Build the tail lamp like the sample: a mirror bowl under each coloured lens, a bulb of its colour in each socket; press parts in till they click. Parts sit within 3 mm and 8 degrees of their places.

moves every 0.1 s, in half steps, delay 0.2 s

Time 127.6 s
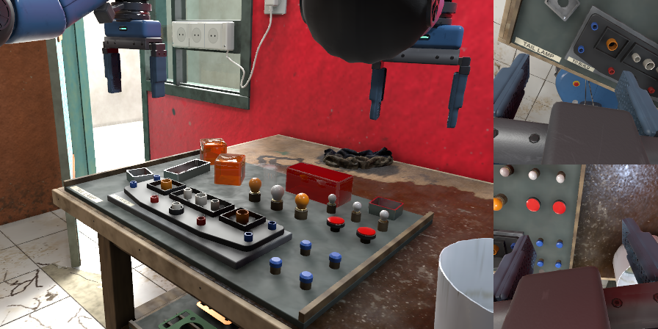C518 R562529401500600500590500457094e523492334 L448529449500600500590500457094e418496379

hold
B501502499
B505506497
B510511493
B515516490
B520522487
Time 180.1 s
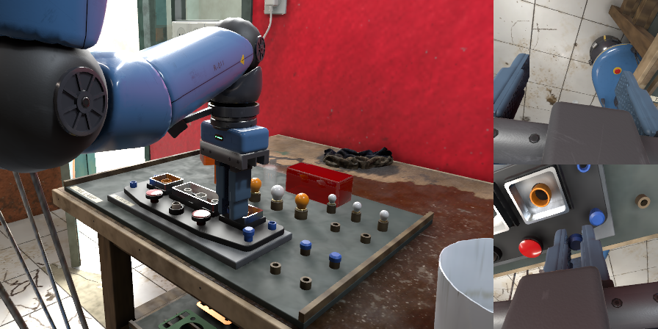C518 R495563392501600500565499424015e467510317 L393546500500600500579500439094e389509423

R425500573500510500500
R425500573502512501500
R425500573501512503500
R425500573501510503500
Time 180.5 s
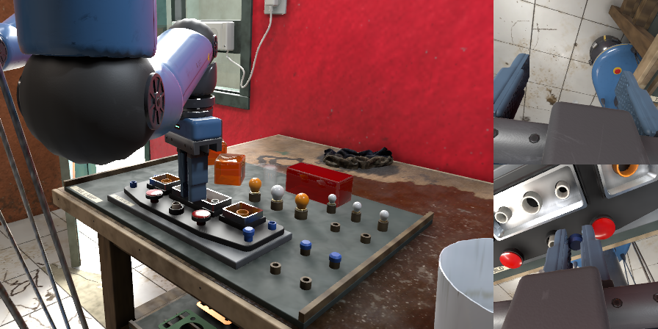C518 R479563408501600499559499419015e473512329 L393546500500600500579500439094e389509423

R425500573502510501500
R428500572500510500500
R432500567499508502500
R443504557501508503500
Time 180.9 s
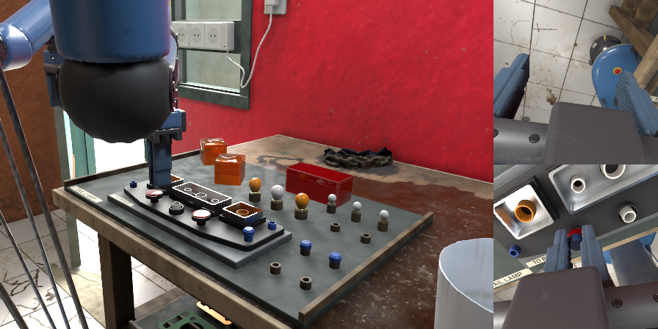C518 R464563422500600500553500415015e472512345 L393546500500600500579500439094e389509423

R457510543502506501500
R475514524
R490516509
R497510501
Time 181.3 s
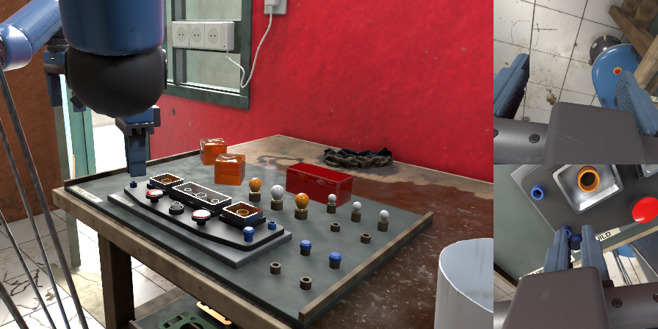C518 R449564436500600500547500412015e468509359 L393546500500600500579500439094e389509423

hold
R500500500500502500500
hold
hold
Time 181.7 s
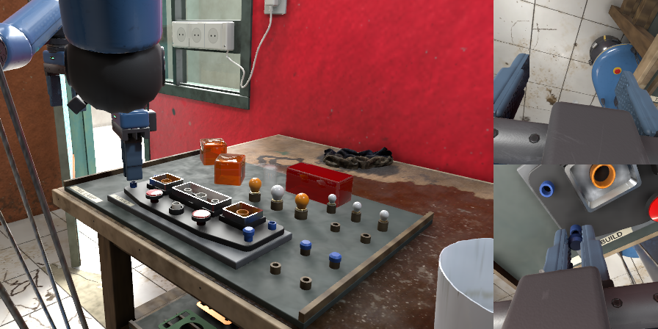C518 R448567437500600500547500412015e468508360 L393546500500600500579500439094e389509423

hold
R500502500
R500504500
R500508500
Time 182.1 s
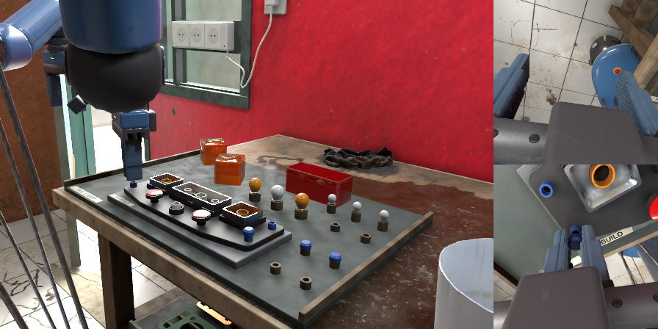C518 R448567437500600500546500411015e467508360 L393546500500600500579500439094e389509423

R501512498
R501516498
R500516500
R500516500
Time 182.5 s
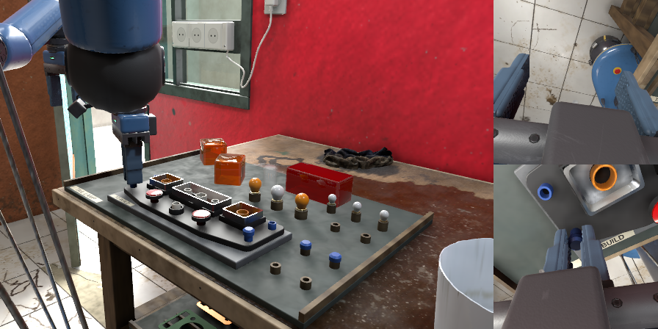C518 R448569437500600500546500411015e467508360 L393546500500600500579500439094e389509423

R501522498
R501526498
R500528500
hold
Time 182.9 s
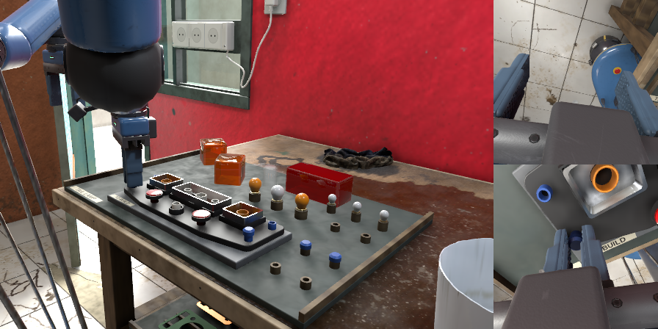C518 R448570437500600500546500411015e467508360 L393546500500600500579500439094e389509423

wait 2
R501520498
R501512498500500500510
R500506500500500500505
R500504500500500500509
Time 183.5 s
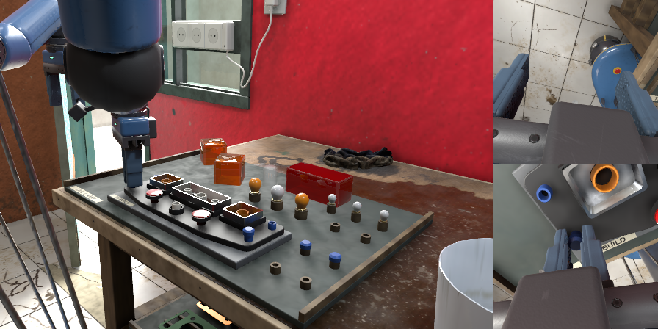C518 R448570437500600500546500411015e467508360 L393546500500600500579500439094e389509423

R500500500
R500494500500500500511
R501484498
R501472498
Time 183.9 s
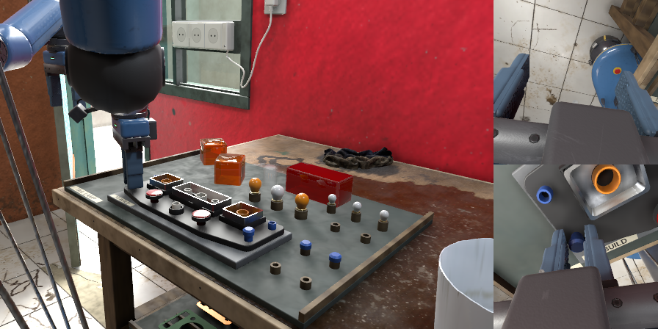C518 R448571438500600500546500411024e467509360 L393546500500600500579500439094e389509424

R500458500
R503452497
R522466483500508500500
R546486467500516500500
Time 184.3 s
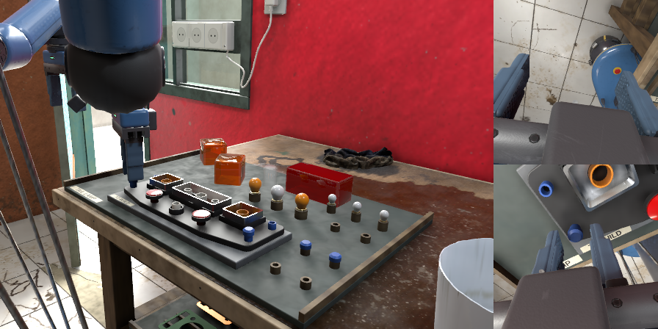C518 R448565437500600500546500411031e468508360 L393546500500600500579500439094e389509423

R568498454500524500500
R580500446500528500500
R584500441500530500500
R586500442498530499500
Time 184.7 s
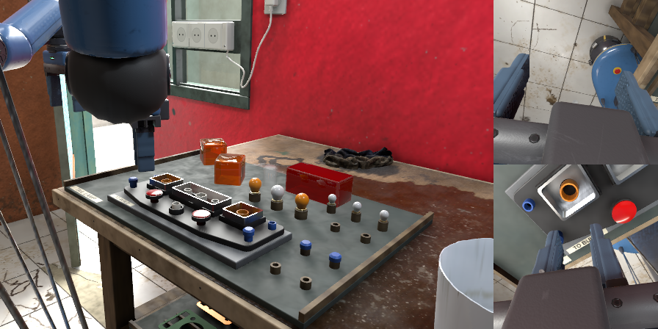C518 R457560431500600500536500407031e471510353 L393546500500600500579500439094e389509423

R586500442498530499500
R584500441501530498500
R584502441501530498500
R586502442498530499500
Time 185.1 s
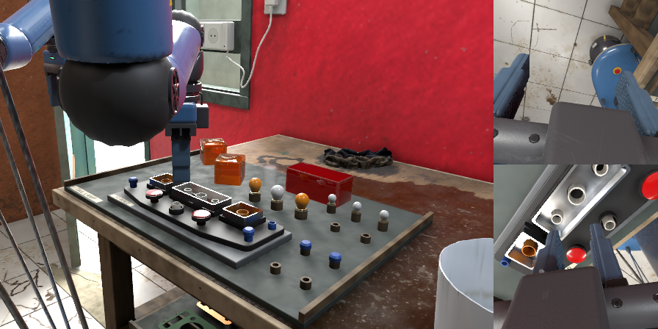C518 R474560420499600500516500401031e474512339 L393546500500600500579500439094e389509423

R586500442498530499500
R586500442499530497500
R586500442499530497500
R586502442501530498500
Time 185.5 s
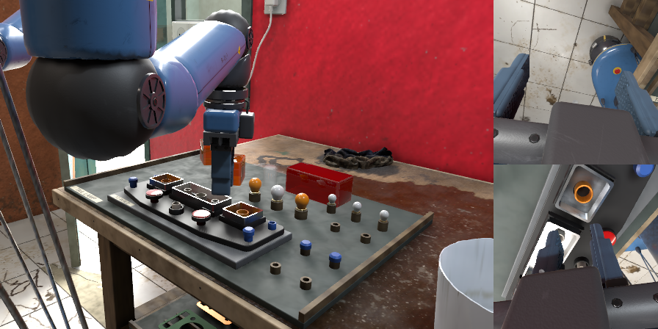C518 R495560405499600500490500400031e472512329 L393546500500600500579500439094e389509423

R586504442501530498500
R588506443498530499500
R585512446498528499500
R579518448499526497500
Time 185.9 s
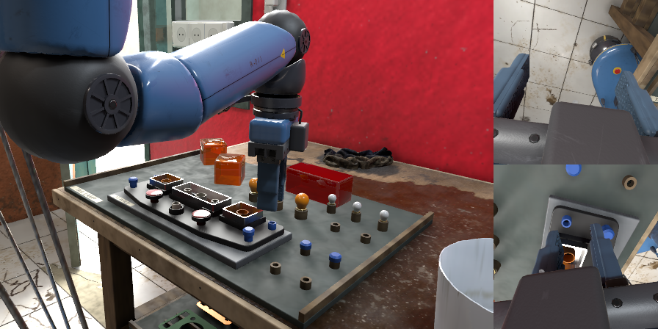C518 R513560392499600501468501405031e468511327 L393546500500600500579500439094e389509423

R564526459499522497500
R546532471498516499500
R526528485498508499500
R511520494
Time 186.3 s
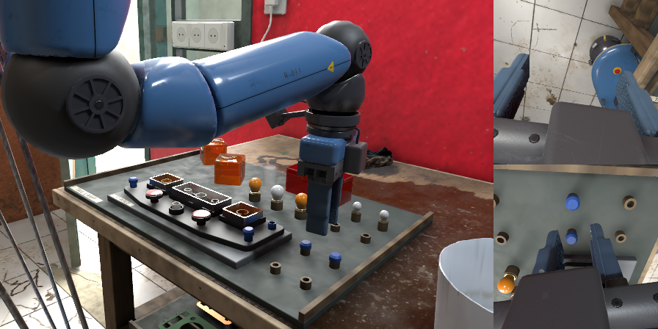C518 R530564381499600501450500414031e468512331 L393546500500600500579500439094e389509423

R503512499
hold
hold
hold
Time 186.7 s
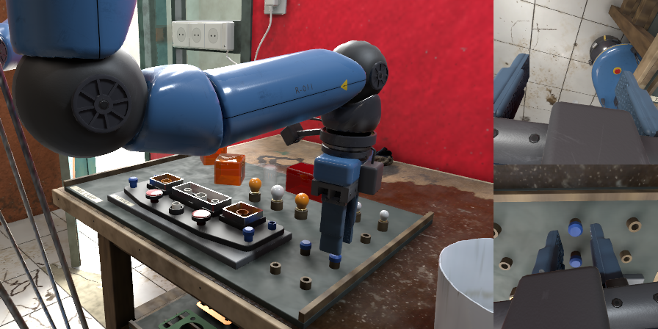C518 R533569379500600500446500416031e469512332 L393546500500600500579500439094e389509423

R500514500
R501526498
R503528499
R500522500
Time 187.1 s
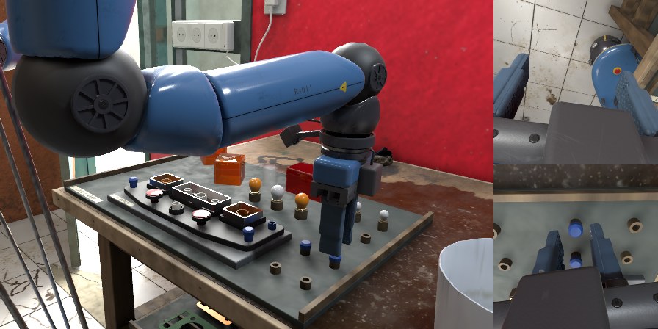C518 R533570379500600500447500415031e469512332 L393546500500600500579500439094e389509423

R500512500
hold
hold
R500500500500500500469
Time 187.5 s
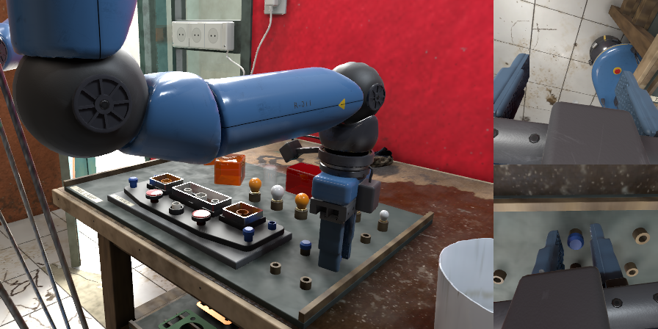C518 R533575379500600500447500415031e469512332 L393546500500600500579500439094e389509423

R500500500
hold
hold
hold
hold
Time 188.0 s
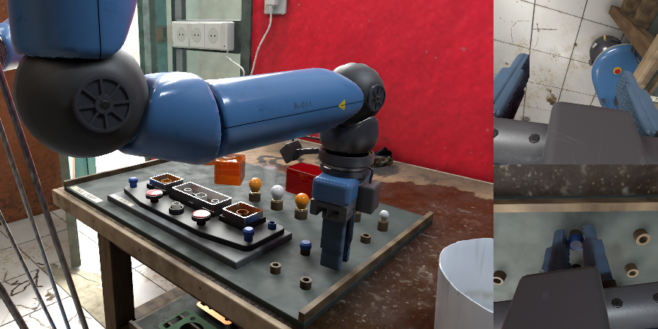C518 R533575379500600500447500415016e469512332 L393546500500600500579500439094e389509423

R500496500
R500486500
R499474502
R491458505500502500500
R482450512500504500500
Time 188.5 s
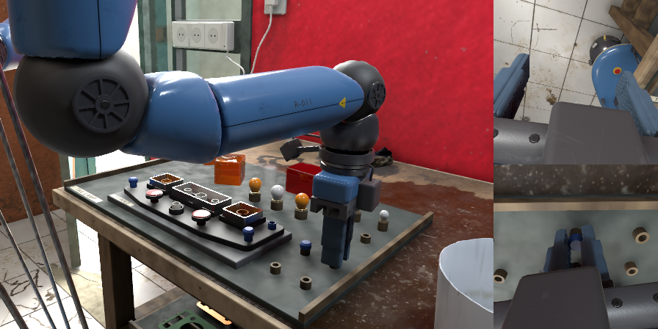C518 R534574379500600500447500415015e469512332 L393546500500600500579500439094e389509423

R461460532500510500500
R440476551500516500500
R431490558500516500500
R432498556502516501500
